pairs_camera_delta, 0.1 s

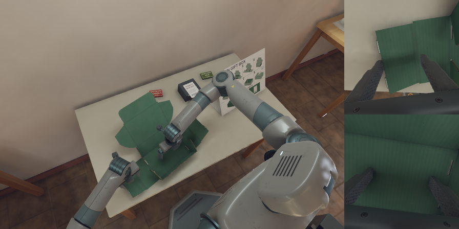R -15 212 1198, -7 49 87, 76 -54 36, 120. L -214 342 1069, 0 49 87, 76 -56 32, 80. Base. Camera 1149, 4 -52 -85

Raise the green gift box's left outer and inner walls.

R: position x=+1 y=+6 z=+11 rotation rx=+0.4 ry=-0.2 rz=+0.1 grip=+1 | L: position x=+17 y=-30 z=-25 rotation rx=+1.1 ry=+1.5 rz=-0.3 grip=-1 | base forward=+0 left=+0 turn_left=+0.0
